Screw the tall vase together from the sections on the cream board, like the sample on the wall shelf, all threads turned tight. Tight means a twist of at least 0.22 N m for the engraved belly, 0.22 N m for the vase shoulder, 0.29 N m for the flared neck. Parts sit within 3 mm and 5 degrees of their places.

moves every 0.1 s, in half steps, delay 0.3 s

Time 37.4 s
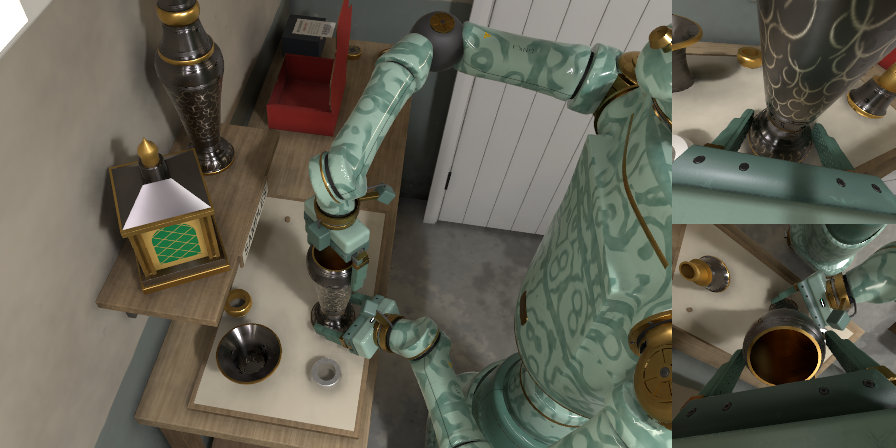C552 R505704390500600499577499436109e544634450 L502746392427543553559499581081e561706295

R502500500502386502500
R502500500502386500500
R502500500500388500500
R502500500500386500500
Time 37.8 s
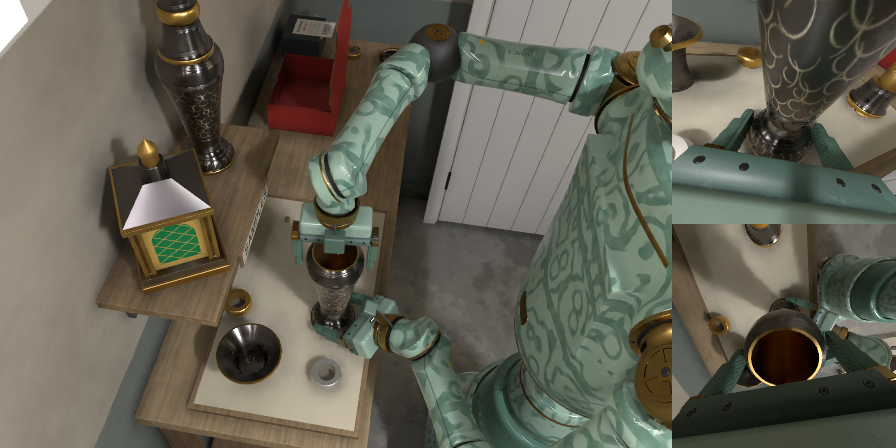C552 R505704390500600499599500515109e544641451 L502746392427543553559499581081e561706295

R502500500500386500500
R502500500500386500500
R502500500500386500500
R502500500500388502500
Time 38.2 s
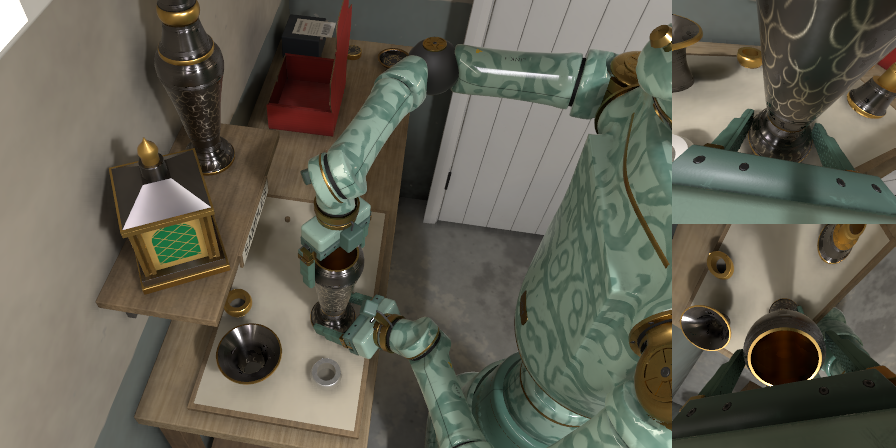C552 R505704390500600500556500583109e545647451 L502746392427543553559499581081e561706295

R500500500500388502500
R502500500500386500500
R502500500500386500500
R500500500500390500500
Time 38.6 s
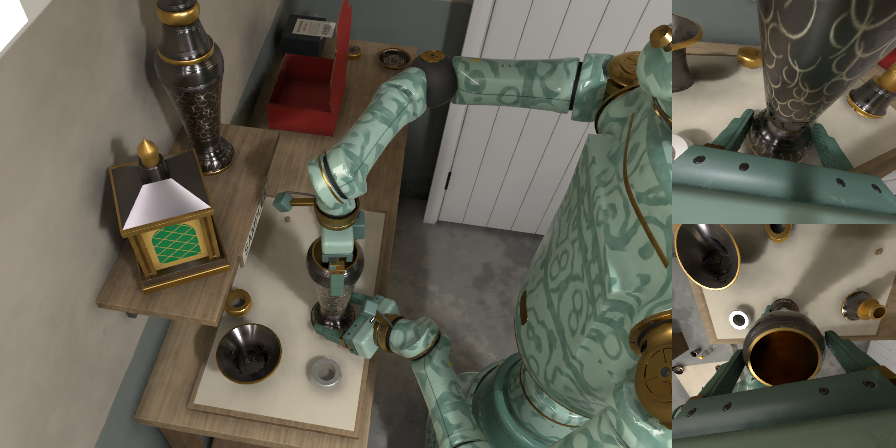C552 R505704390500600500476500597109e546654450 L502746392427543553559499581081e561706295

R500500502500402500500
R502500502500420500500
R502498500500452500500
hold
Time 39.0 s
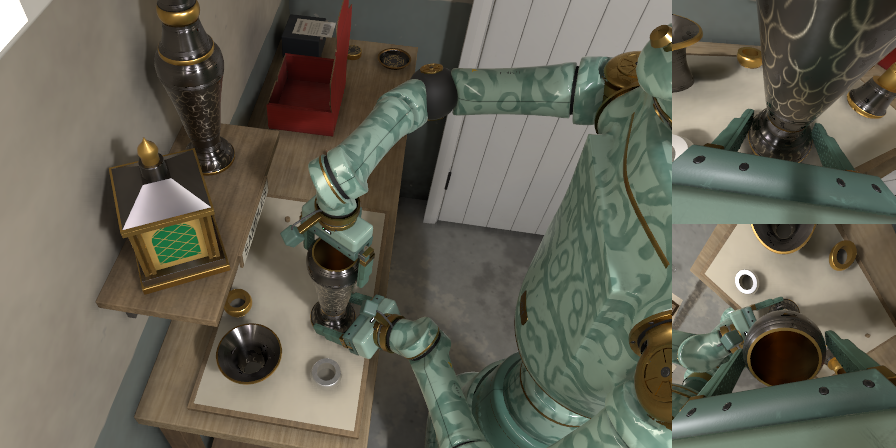C552 R505704390500600500417500556109e546658449 L502746392427543553559499581081e561706295

hold
R500500500500502500485
hold
hold
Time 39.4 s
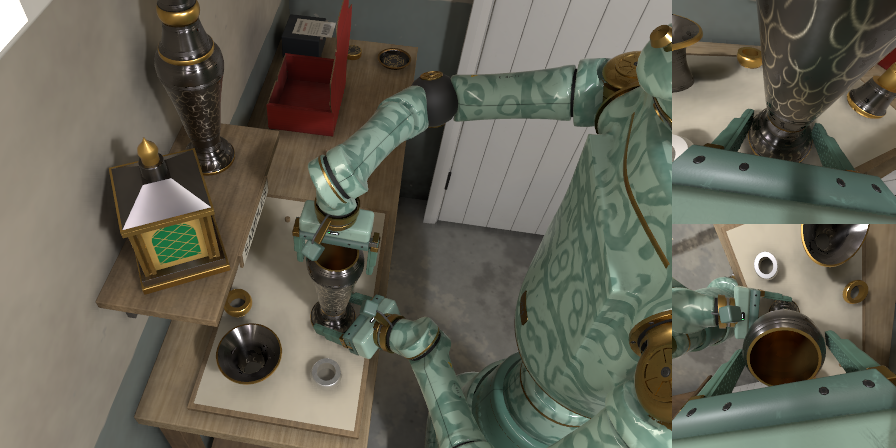C552 R505704390500600500402500521109e547660449 L502746392427543553559499581081e561706295

hold
R502500500500506500494
R502500500500532500500
R500500500500562500500
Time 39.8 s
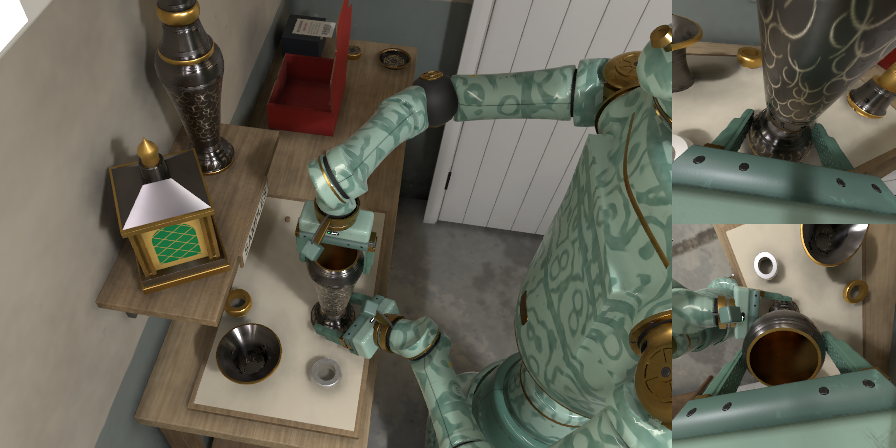C552 R505704390500600500402500522100e547660449 L502746392427543553559499581081e561706295

R500500500500590500500
R500498500500606500500
R500498500500612500500
R500498500500612500500
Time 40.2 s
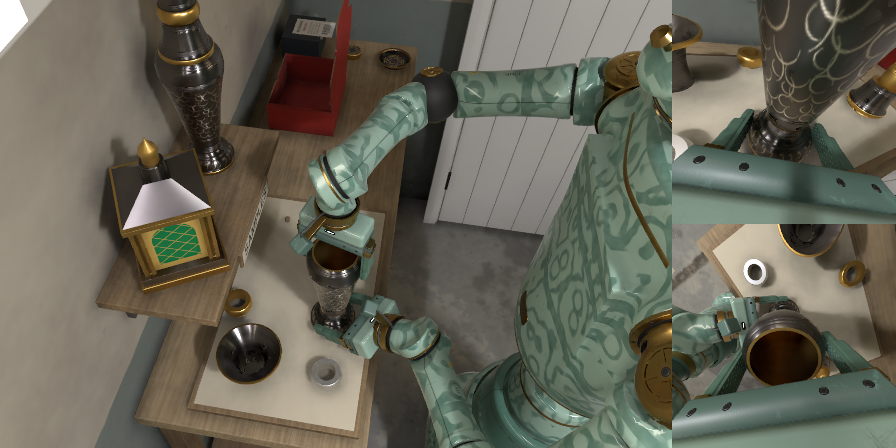C552 R505704390500600500419500559100e546657450 L502746392427543553559499581081e561706295

R500498500500612500500
R500498500500614500500
R500498498500612500500
R500498498500612500500
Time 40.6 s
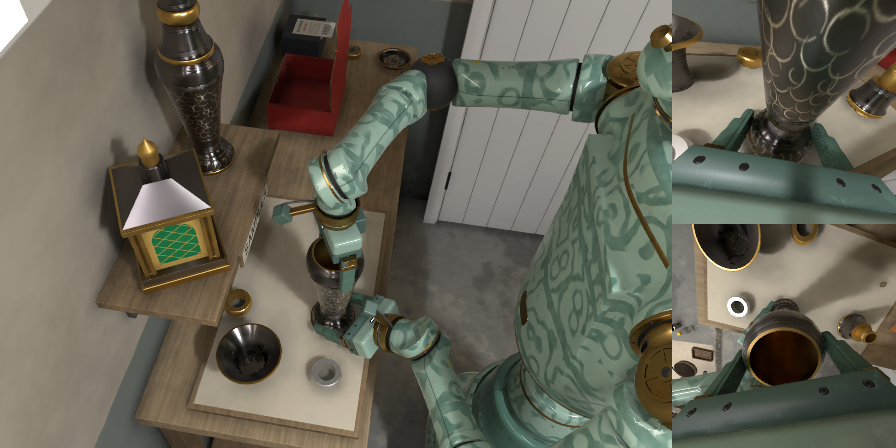C552 R505704390500600500478501598100e546653451 L502746392427543553559499581081e561706295

R500498498500614500500
R500498500500612500500
R500498500500614500500
R500498498500612500500
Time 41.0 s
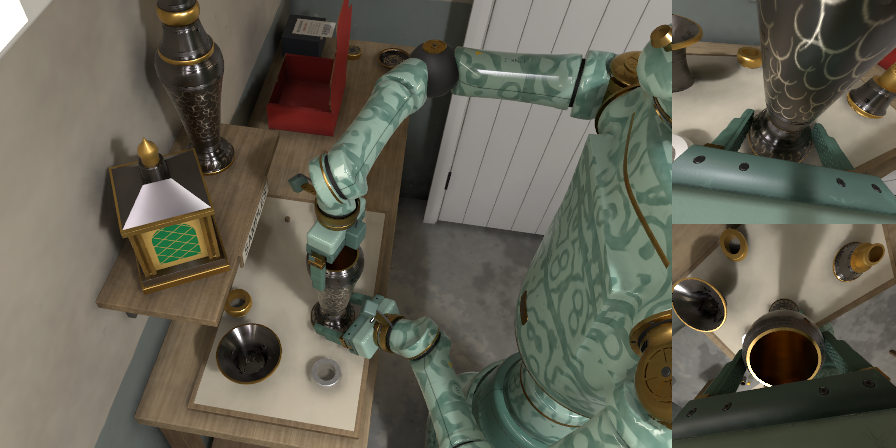C552 R505704390500600500566500575100e545645451 L502746392427543553559499581081e561706295

R500496498500614500500
R500496498500614500500
R500496498500614500500
R500496498500612500500
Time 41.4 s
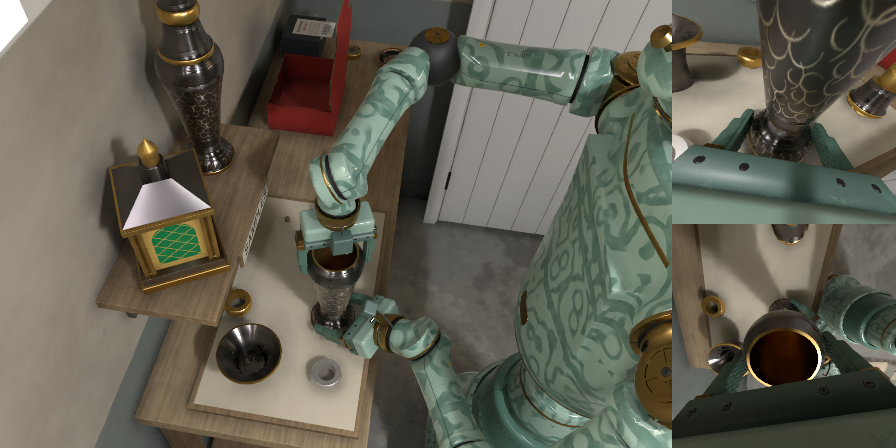C552 R505704391500600500600500502100e544639451 L502746392427543553559499581081e561706295

R500496498500612500500
R500496498498612500500
R500496498498614500500
R502496498498612500500
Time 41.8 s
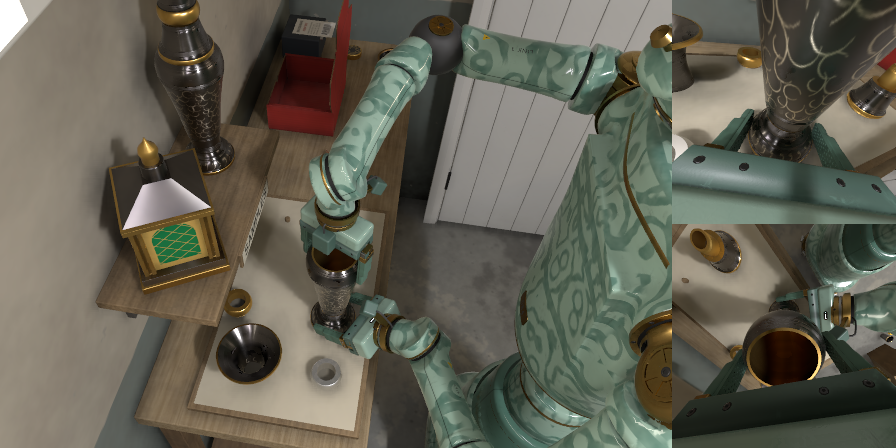C552 R505705391500600500576500435100e544634450 L502746392427543553559499581081e561706295

R502496498498614498500
R502496498498614498500
R499496496498614500500
R499496496498612500500e506460480
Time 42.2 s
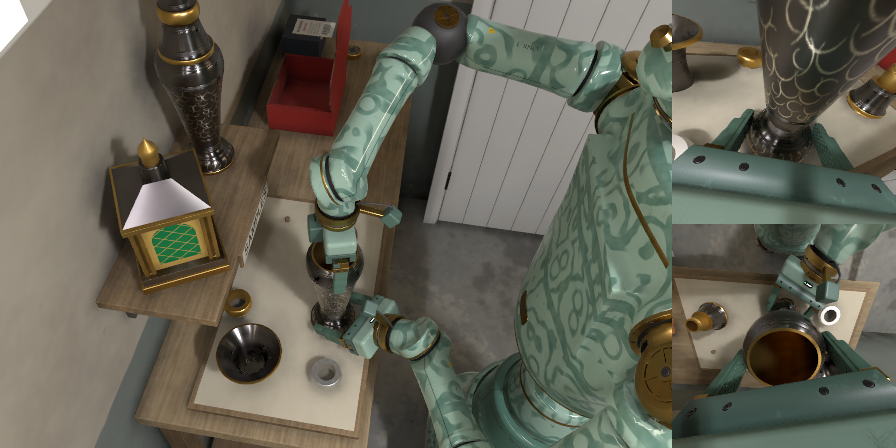C552 R505705391500600500492500400100e544626447 L502746392427543553559499581081e561706295

R499496496498612500500
R499496496498612502500
R499496496498614502500
R499496496498610502500
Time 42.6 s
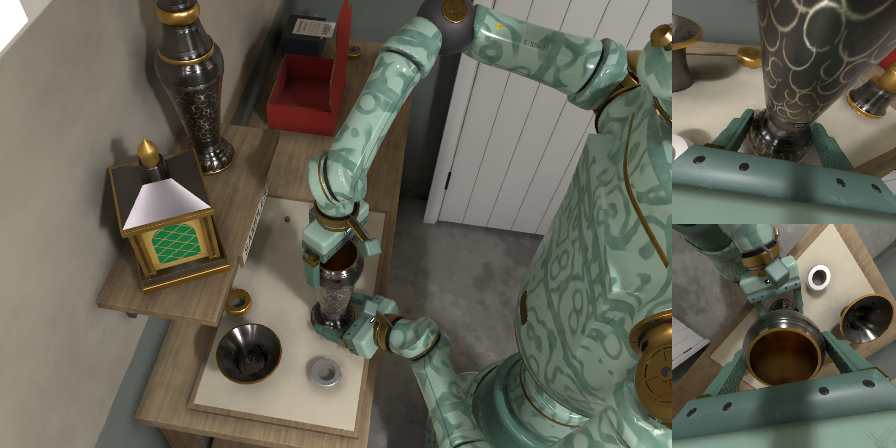C552 R506705391501600501421501439100e545618442 L502746392427543553559499581081e561706295

R499496496498598502500e511460467
R501496496498580502500e518444443
R499496496498546502500
R499494496500516502500e509478475
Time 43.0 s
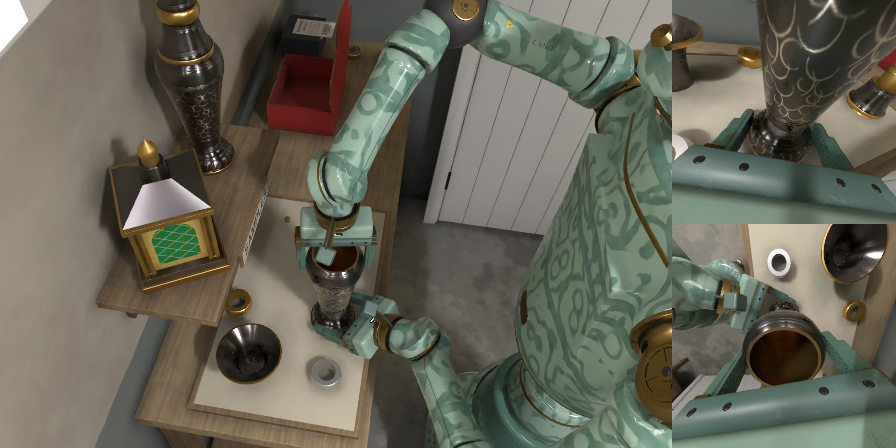C552 R506705391501600500401501513100e546611436 L502746392427543553558498581081e561706295

hold
hold
R500496498500498502510
hold
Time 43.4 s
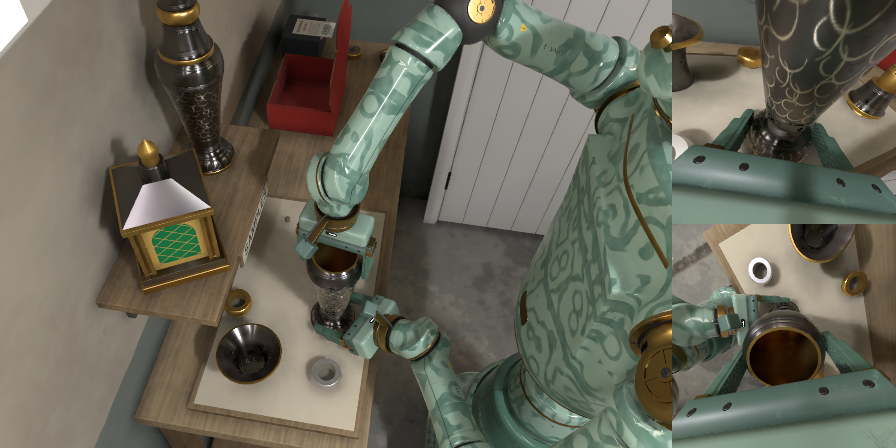C552 R506705391501600500406501534100e548606430 L502746392427543553558498581081e561706295

hold
hold
R502500500500494500500
R502500500500466500500e493518524
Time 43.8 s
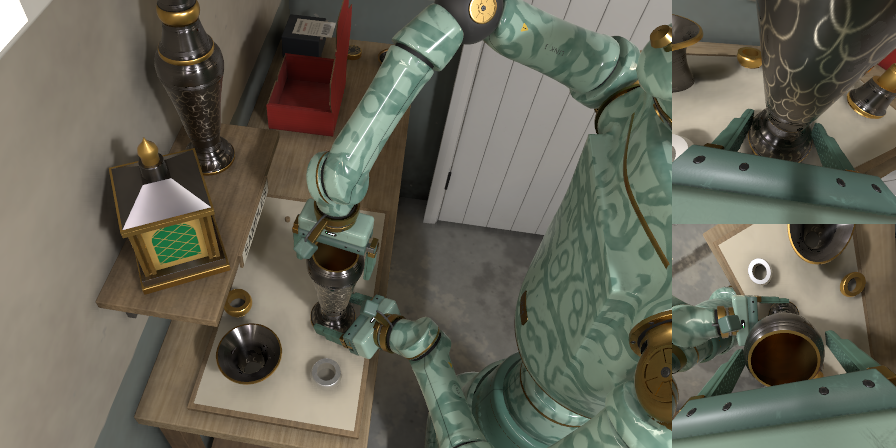C552 R505704390500600500406500534110e548606429 L502746392427543553559499581081e561706295

R500500502500434500500
R500500502500408500500e486544548
R500498502500394500500
R500500502500388502500
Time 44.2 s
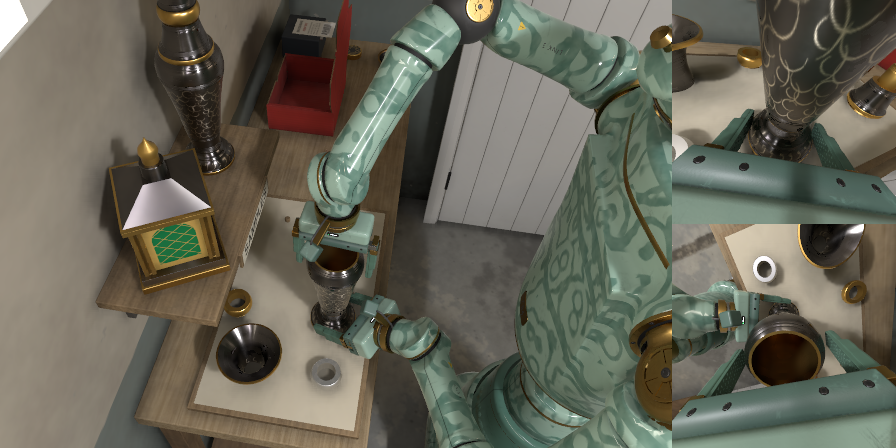C552 R505705390500600500401500510110e547609434 L502746392427543553559499581081e561706295

R502500500500388502500
R502500500500386500500
R500500502502386500500
R500500502502388500500
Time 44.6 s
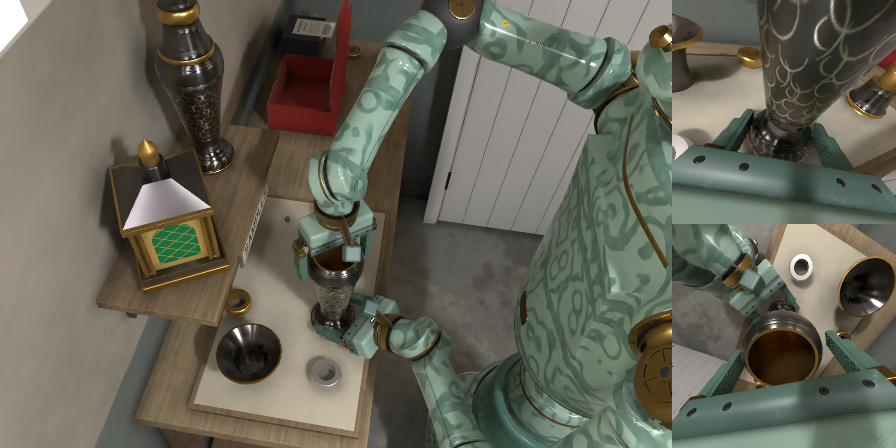C552 R505704390500600499424499436110e545617442 L502746392427543553559499581081e561706295

R502500500500388500500
R502500500500386500500
R502500500500386502500
R502500500500388502500
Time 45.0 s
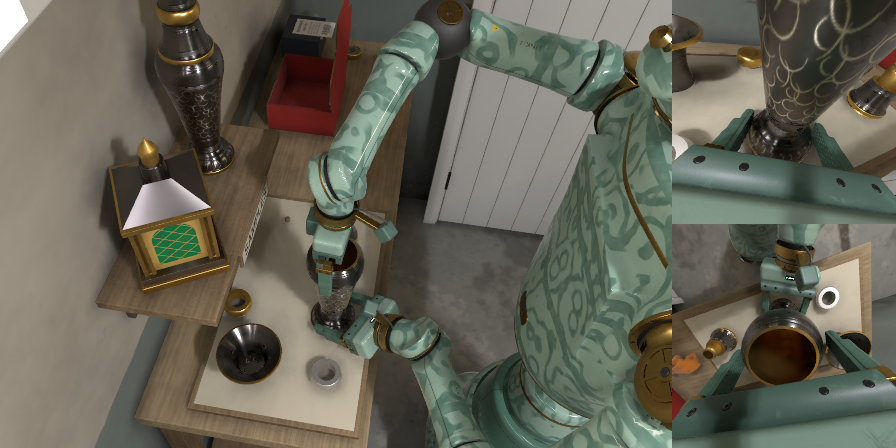C552 R505704390500600500496500400110e544626447 L502746392427543553559499581081e561706295

R502500500500388500500
R502500500500386500500
R500500502500388500500
R500500502502388500500
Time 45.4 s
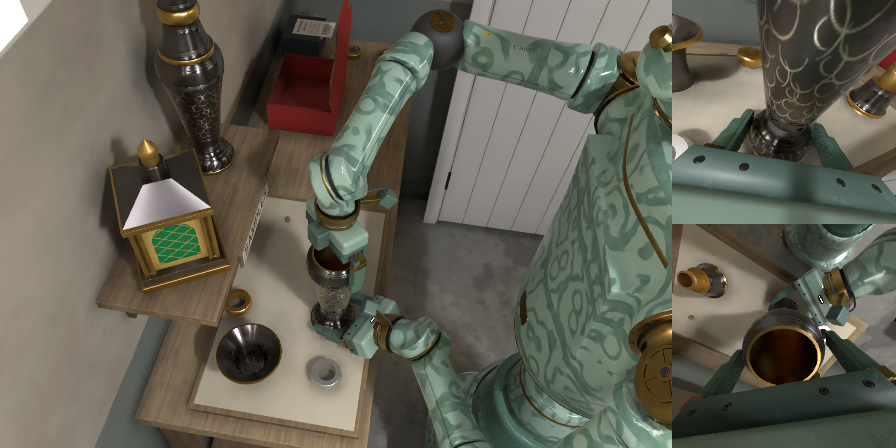C552 R505704390500600499564500423110e544631449 L502746392427543553559499581081e561706295

R502500500502386502500
R502500498500386502500
R502500500500386500500
R502500502500388500500
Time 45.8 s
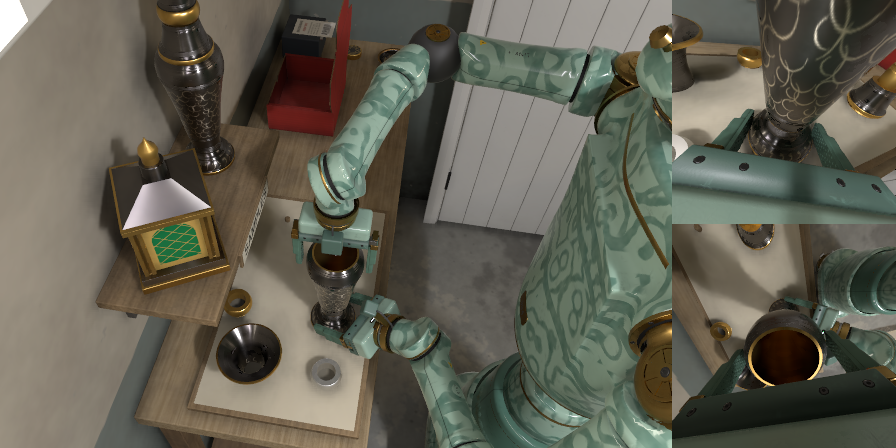C552 R505704390500600500600500506110e544640451 L502746392427543553559499581081e561706295

R502500500500388500500
R500500500500388500500
R500500500500386500500
R502500500500386500500
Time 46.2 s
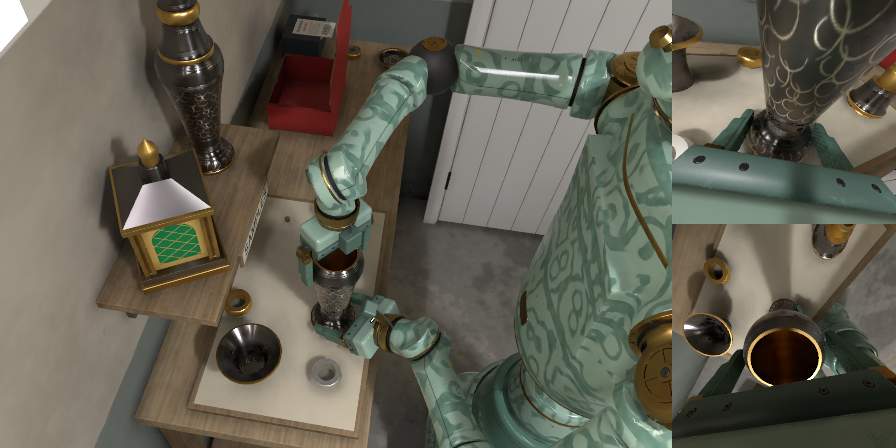C552 R505704390500600500563500578110e545647451 L502746392427543553559499581081e561706295

R502500500500386502500
R502500500500384502500
R502500502500386500500
R502500500500386500500
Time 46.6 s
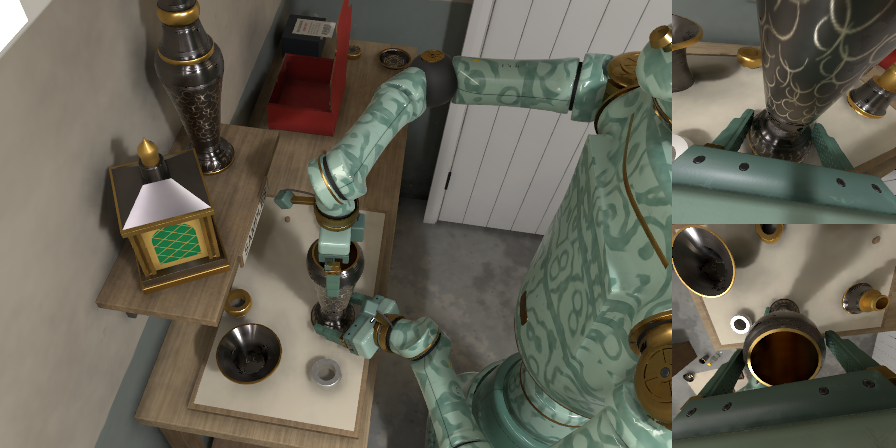C552 R505704390500600500495500600110e545651451 L502746392427543553559499581081e561706295

R500500500500388500500
R500500500500400500500
R502500502500416500500
R502498500500450500500
